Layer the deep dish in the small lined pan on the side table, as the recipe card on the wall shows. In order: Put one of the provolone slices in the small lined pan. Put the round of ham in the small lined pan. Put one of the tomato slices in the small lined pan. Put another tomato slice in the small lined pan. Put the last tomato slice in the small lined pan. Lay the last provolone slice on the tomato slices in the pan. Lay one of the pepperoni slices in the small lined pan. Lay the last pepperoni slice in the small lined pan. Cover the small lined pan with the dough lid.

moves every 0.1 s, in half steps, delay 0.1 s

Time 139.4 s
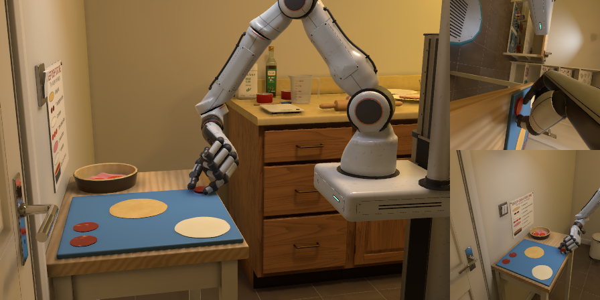C513 R482601586451561437580502440017t521540676i522594677m509562603r486557592l470556583e547479619

R516502526501490499500
R512502521
R508502511
hold
hold
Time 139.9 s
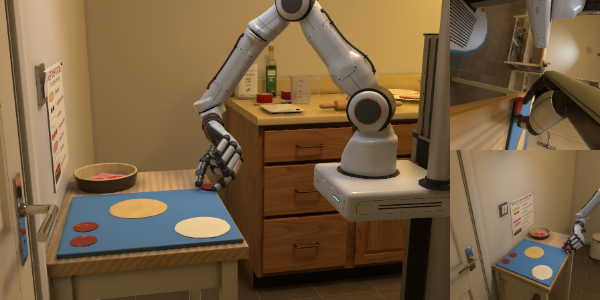C513 R485601591455561435583502445017t520540676i522593677m509562603r486557592l470556583e547479621

hold
Rt501499501i500501501
Rt501493501i500507501m500500501r500500501l500500501
Rt501488501i500512501m500500502r500500502
Rt501488500i500513500m500500503l500500502
Ri500512500
Ri500510500
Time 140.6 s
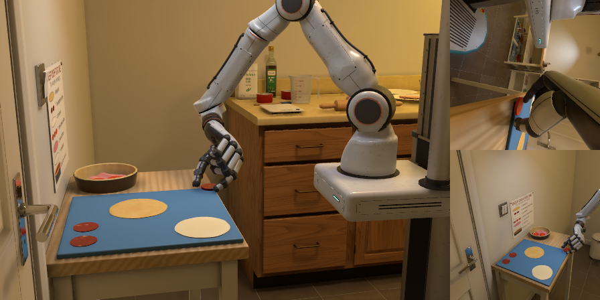C513 R485601591455561435583502445034t521528677i521603678m509562605r486557593l469556584e547479621

R500500500t500499500
Ri500499500
hold
Ri500497500
hold
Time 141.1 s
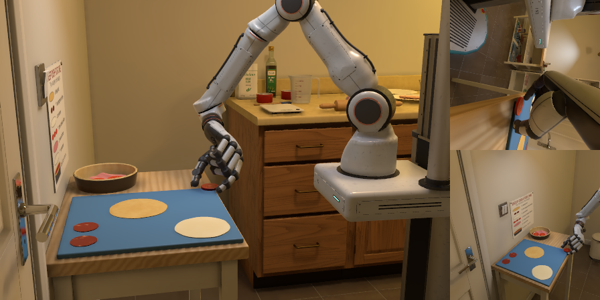C513 R485601591455561435583502445038t522526677i521608678m509562606r486557594l469556585e547479621

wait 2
R503498500
R506498506500498500500
R510498516500496500500
R512502519500496500500
R512504519499496499500
R510508513
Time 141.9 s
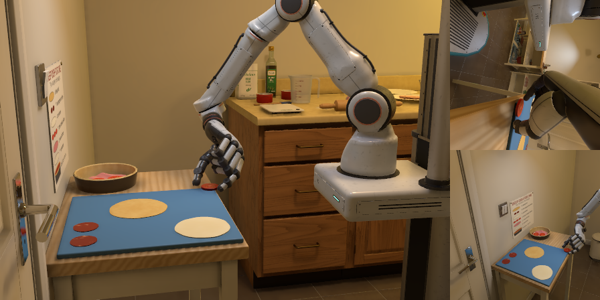C513 R487601594457561434585502447038t522526677i521608678m509562606r486557594l469556585e546480623

R504512507500498497500
R501510501
R501504499499500499500
hold
hold
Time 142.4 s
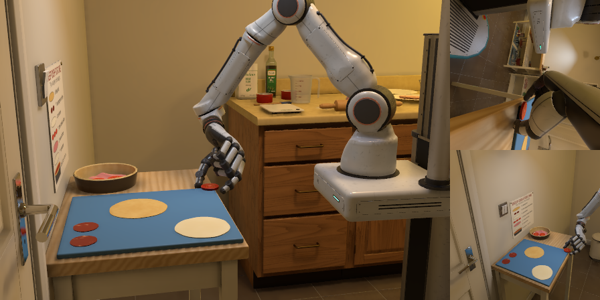C513 R488603596459561432585500448038t522526677i521608678m509562606r486557594l469556585e545482624

Rt500501500
Rt500506500i500494500
Ri500489500
Rt500505500i500490500
Rt500505500i500495500
Rt500505500i500497500
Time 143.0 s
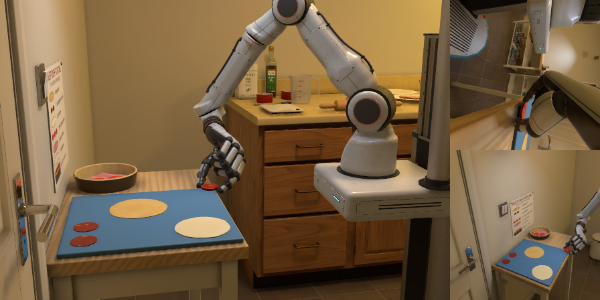C513 R488603596459561432585500448028t522531677i521599678m509562606r486557594l469556585e545482624

Rt500501500i500499500
Rt500503499i500495499m500500498r500500499l501500498
Rm500500496r500501497l501500497
Rm500500496r500501496l501500497
Rm500500497l500500498
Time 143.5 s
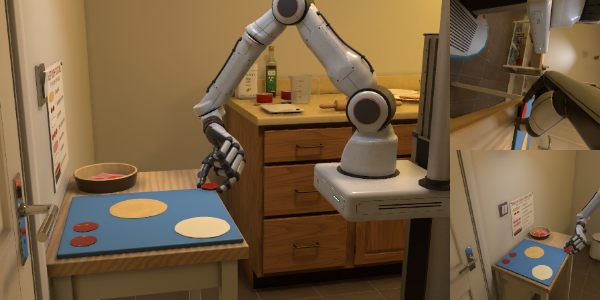C513 R488603596459561432585500448026t522533677i521597678m509562603r486558591l470556583e545482624

R501488499501502499500m500500498l500500498
R501474499501506499500r499500499
R497450500501514499500
R490430504500522497500
R469434508500528494500
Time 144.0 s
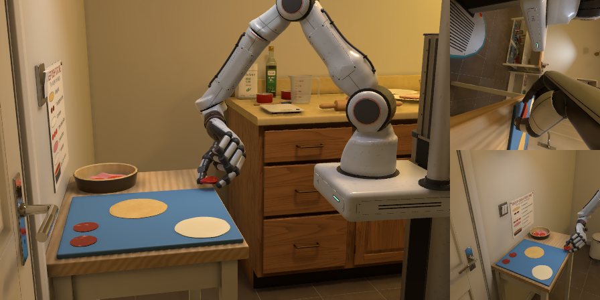C513 R487596596455563437581499441025t522533677i521597678m509562600r486558589l470556580e552476621

R439458514500534492500
R426482518500536492500
R425492520499536493500
R433496517500538494500m500500499
R439500514502538496500
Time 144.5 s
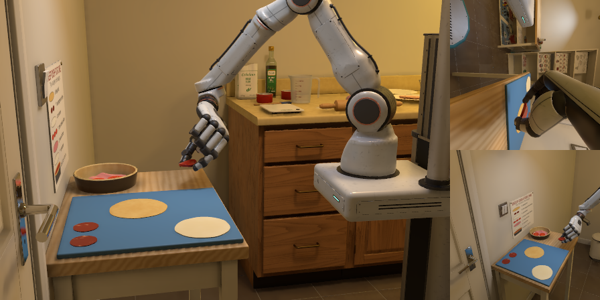C513 R469588601443568454558494419025t522533676i521597678m509562600r486558589l470556580e553475620

R440498513502540496500
R443498513502540493500
R443496513502540493500
R445496512503538494500
R446496510503538494500
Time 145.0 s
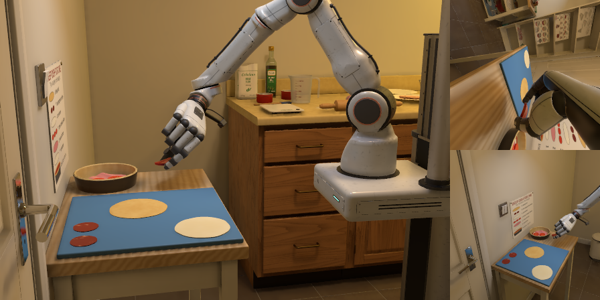C513 R453589606436573477526492404025t522533676i521597678m509562599r486558589l470556580e553474618

R446496510503540494500
R445496512503540494500
R445496512503538494500
R442496512503538494500
R442496512503538494500
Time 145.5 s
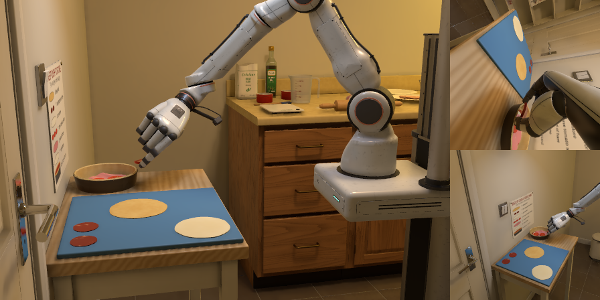C513 R437589610438578502490494401025t522533676i521597678m509562599r486558589l470556580e552474614

R439496511503538494500
R437496513503538494500
R435496513503538494500
R430496514503538494500
R429496516503536497500
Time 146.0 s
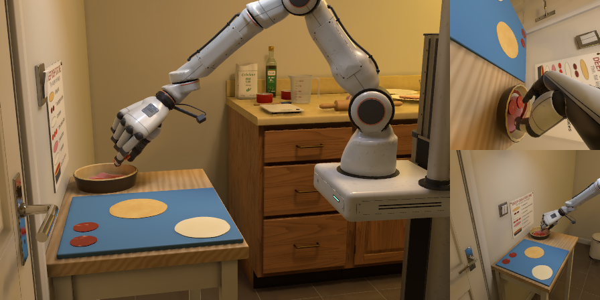C513 R420589615449583524456498410025t522533676i521597678m509562599r486558589l470556580e546477610

R429496516503534497500
R440496513503526497500
R456494509503516500500
R474494505503508503500
hold
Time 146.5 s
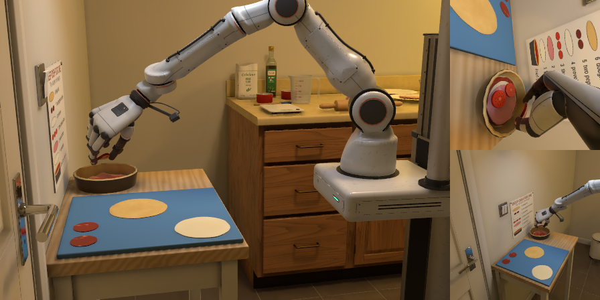C513 R405589619460584536436502423025t522533676i521597678m509562599r486558589l470556580e539483609

hold
hold
hold
hold
hold
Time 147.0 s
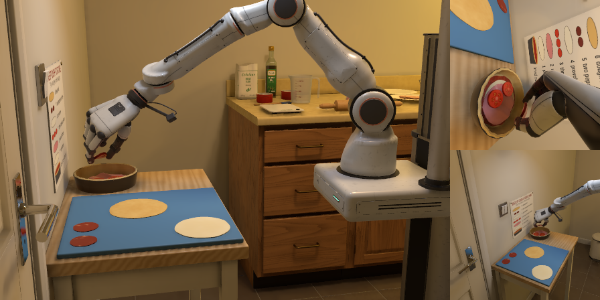C513 R404589619459584537435502424025t522533676i521597678m509562599r486558589l470556580e539483609

hold
hold
R507518499
R514536497
R513546499
R507536499
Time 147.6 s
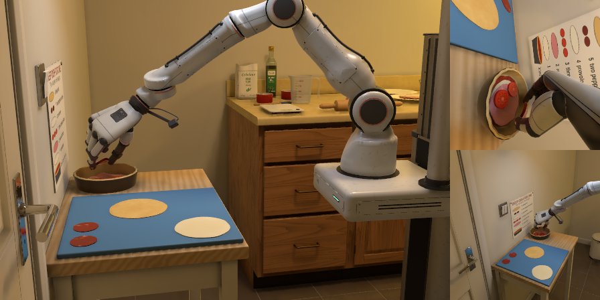C513 R406595619459584537435502424025t522533676i521597678m509562599r486558589l470556580e537484609

R506528500
R503518500
R501508501
hold
hold
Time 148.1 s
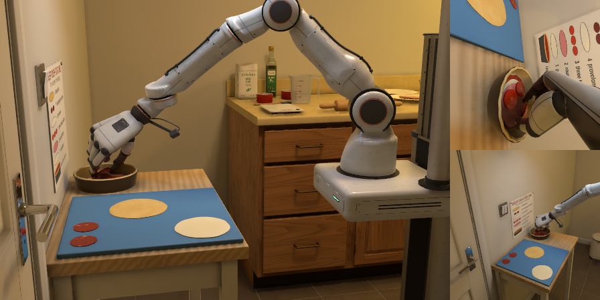C513 R406600619459584537435502424025t522533676i521597678m509562599r486558589l470556580e536486609

R501498499
hold
Rt500501500i500499500m499500502r500500501l501500501
Rt500498500i500504500m499500503r500500503l501500502
Rt500496500i500506500m500499505l500500502
Ri500506500m500500503r500500503l500500503
Rm500500503r500500502
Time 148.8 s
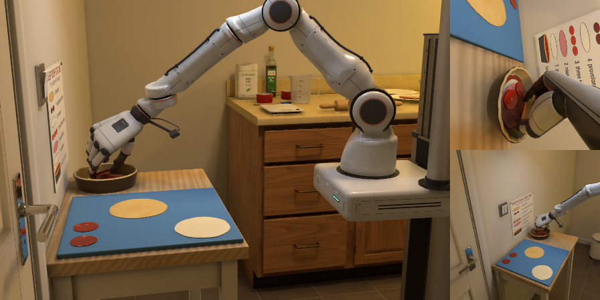C513 R406600619459584537435502424031t521530677i521603678m509561604r486558592l469556583e535486609

Ri500501500
hold
hold
R503474500500498500500
R506450500500492503500
